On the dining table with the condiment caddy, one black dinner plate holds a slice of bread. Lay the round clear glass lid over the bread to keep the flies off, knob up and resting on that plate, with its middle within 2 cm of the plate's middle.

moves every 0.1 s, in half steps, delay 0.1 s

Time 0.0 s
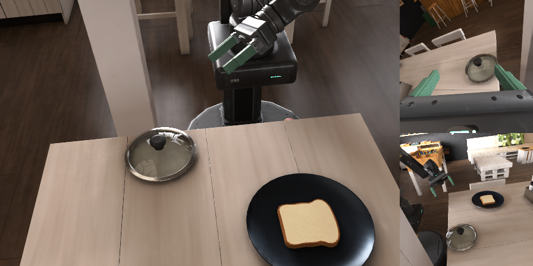C545 R497635443419543459475537589110e533538520

hold
R489510497504498499500
R472524492510494496500
R457536486517490491500
R450544485524486487500
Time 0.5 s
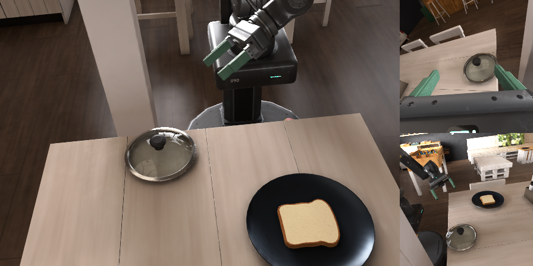C545 R493639442422547459473533590110e532539519

R450546485527484487500
R452544487528482488500
R455544486530482487500
R456544488528484485500
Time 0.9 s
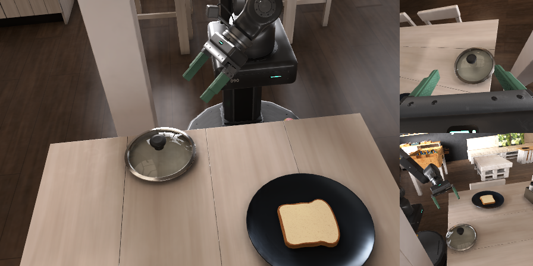C545 R482649439432563462464517592110e526539515

R457548486527484487500
R456552485525484488500
R459546485520488491500
R469536486511494494500
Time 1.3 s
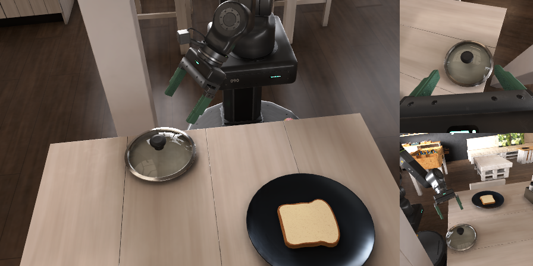C545 R472660435443576468454503589110e520542506

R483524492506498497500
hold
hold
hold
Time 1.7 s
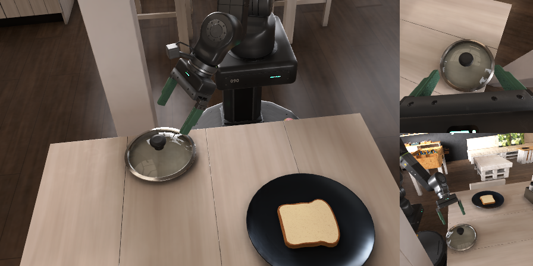C545 R469665434446578470452500588110e517545500

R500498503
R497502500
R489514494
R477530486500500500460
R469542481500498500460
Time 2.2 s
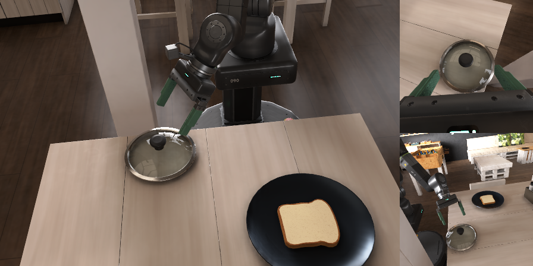C545 R468666433445578470452500588110e515545499

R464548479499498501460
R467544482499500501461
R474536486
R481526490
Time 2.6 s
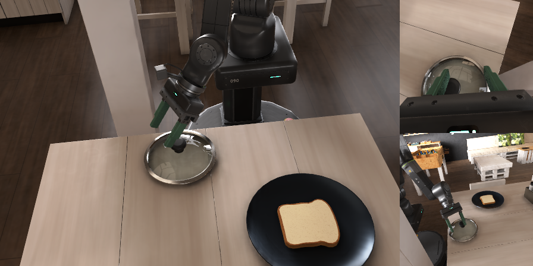C545 R460676429445578470452500588061e507552489

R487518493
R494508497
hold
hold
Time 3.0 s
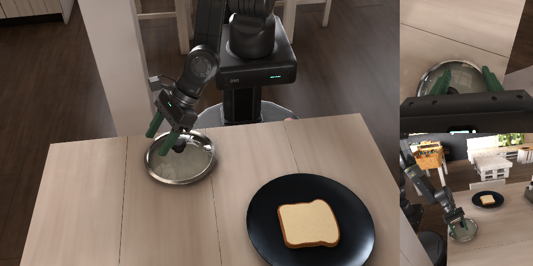C545 R457681427445578470452500588061e502555485

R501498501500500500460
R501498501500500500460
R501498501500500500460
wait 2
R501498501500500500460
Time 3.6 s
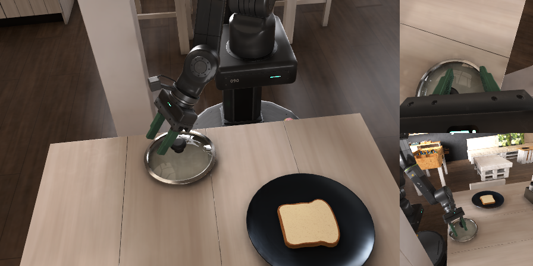C545 R457681427445578470452500588041e502555485

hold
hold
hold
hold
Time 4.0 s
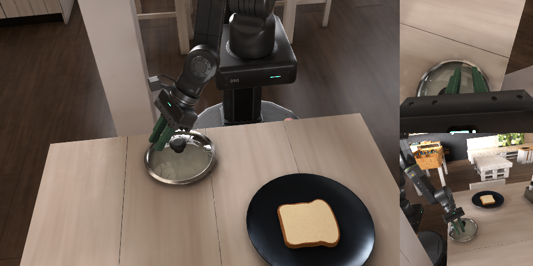C545 R457681427445578470452500588021e503555485

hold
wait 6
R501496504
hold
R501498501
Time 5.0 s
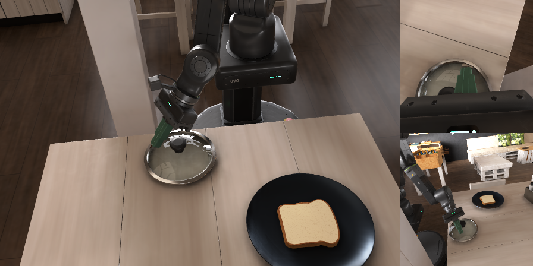C545 R457680427445578470452500588000e503555485

hold
R501498501500500500540
R504488501500500500540
R510474501500500500540
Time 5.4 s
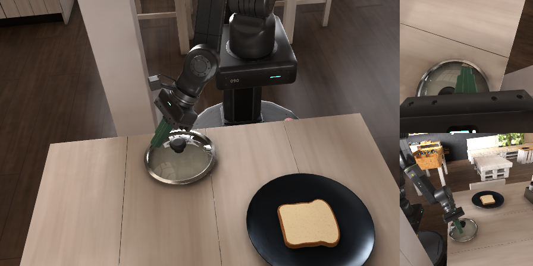C545 R457680427445578470452500588000e503555485

R528464502500500500540
R550460504500500500540
R564468503500500500527
R568480502
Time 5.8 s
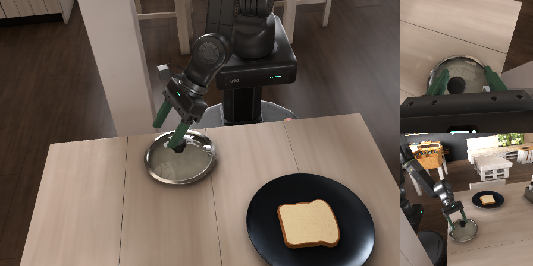C545 R465673427446578470452500588077e510551490

R557490502
R542496502
R525498502
R510498501
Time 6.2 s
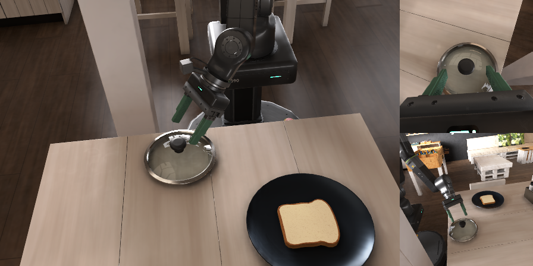C545 R476671428445578470452500588077e518548492

hold
hold
R499502501500500500485
R490514496
R480526492
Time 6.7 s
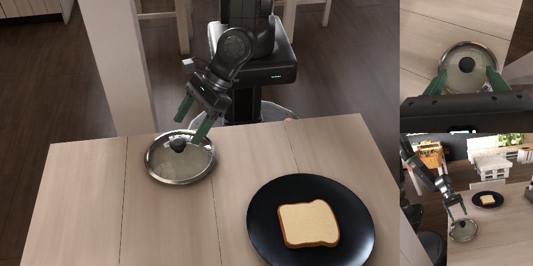C545 R476671427445578470452500588077e519548491

R474534489
R474534489
R480528489
R487520493
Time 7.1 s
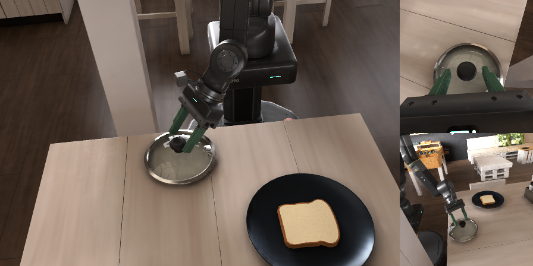C545 R471678425445578470452500588062e513553485

R494510497
hold
hold
R500498503499500501460
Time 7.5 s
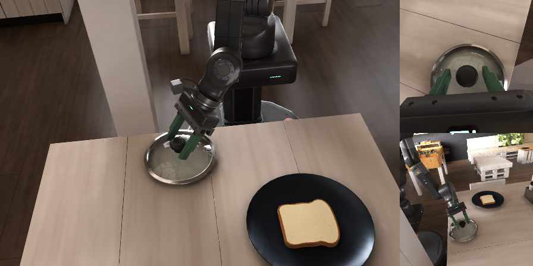C545 R469681424445578470452500588062e511555482

R500498503499500501460
R501498501499500499460
hold
R501498501500500500460
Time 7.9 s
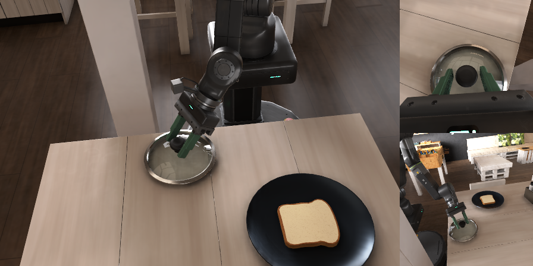C545 R469681424445578470452500588042e511555482

R501498501500500500490
R501498501500500500490
R499498501500500500490
hold
R501498501
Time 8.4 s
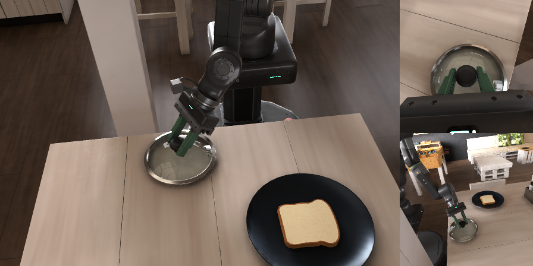C545 R469681424446578470452501588040e511555482

hold
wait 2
R501482501
R504466499
R517448491500496500500
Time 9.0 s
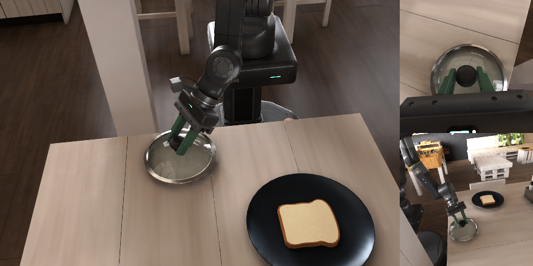C545 R469679424446578470452500588040e511554483

R531438480499490501500
R553442463499484501500
R573454448500480500500
R585472438500476500500
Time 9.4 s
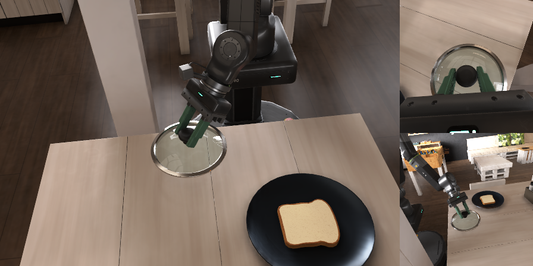C545 R478667417449578465444501583040e519549490

R588486435499474501500
R588496432500472500500
R588498435500472500500
R588498435500470500500
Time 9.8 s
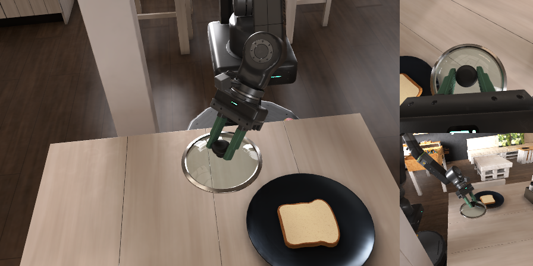C545 R497665402457578456429500570040e527550487

R590496437500470500500
R590498437499470499500
R590498437499472499500
R587502437500474500500
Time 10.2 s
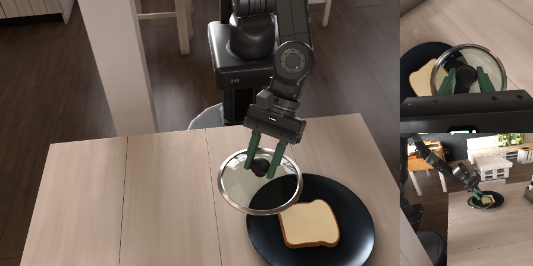C545 R517665387468579447415500552040e534554482

R584504439499478501500
R574508447499482501500
R562512457500486500500
R543514470
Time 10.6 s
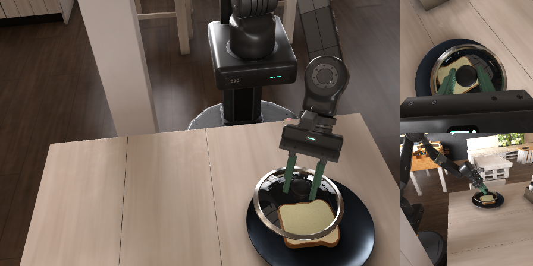C545 R535667374476578443408499538040e542559475

R528514483499496499500
R513508493
R504500499
hold
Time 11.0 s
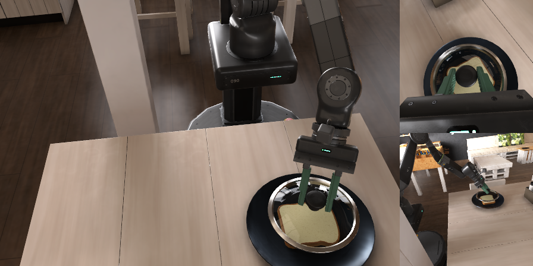C545 R540670370478578442407500536040e545563471

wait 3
R497496503
hold
R497496503
hold
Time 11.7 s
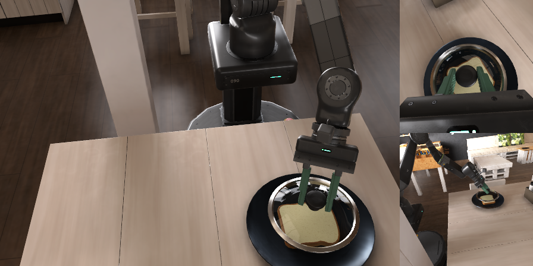C545 R540670370478578442407500536040e545563471

hold
hold
R499508501
R499520501
R497524500
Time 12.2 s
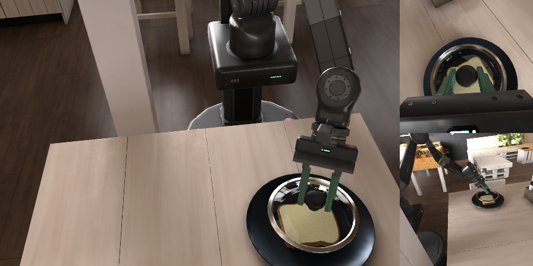C545 R540671370478578442407500536040e545564471

R499520501
R497514503
R497508503
R499504501
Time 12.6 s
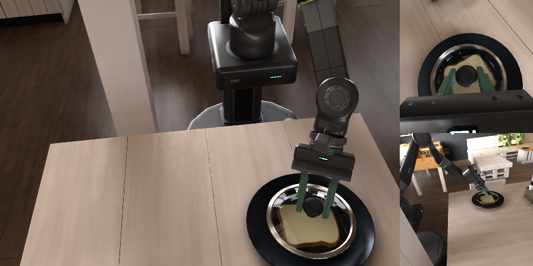C545 R539676370478578442407500536040e545566468

hold
R500500503
hold
R499498501
hold
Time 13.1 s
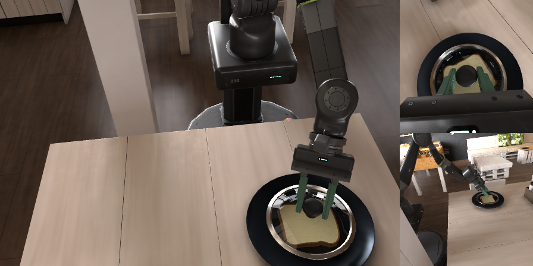C545 R539677370478578442407500536040e545566467

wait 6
R500496503500500500526
R499498501
hold
hold
hold
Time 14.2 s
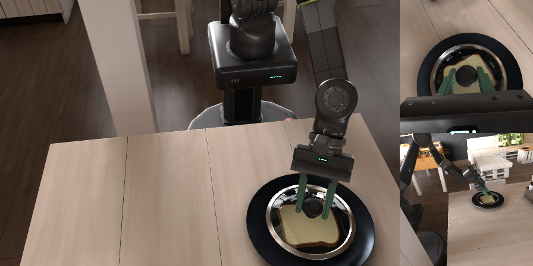C545 R539677370478578442407500536040e545566467

hold
R500498503500500500540
R503488511500500500540
R509470523500500500524
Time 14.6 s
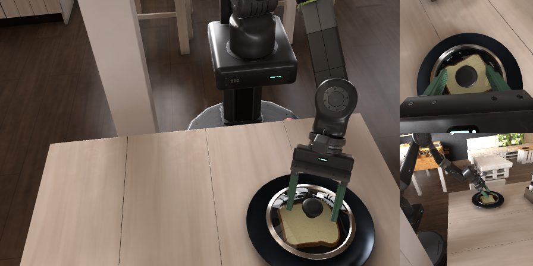C545 R539676370478578442407500536087e545566468

R513448538
R518426548
R518414551
R516412546
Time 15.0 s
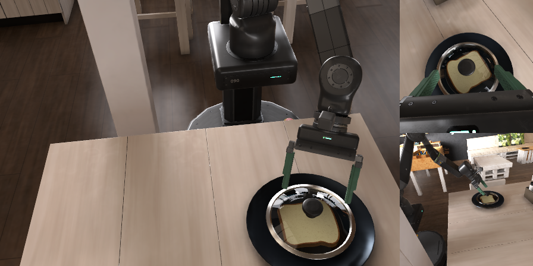C545 R542666377478578442406500535110e545558477

R513426538
R510444527
R504466515
hold
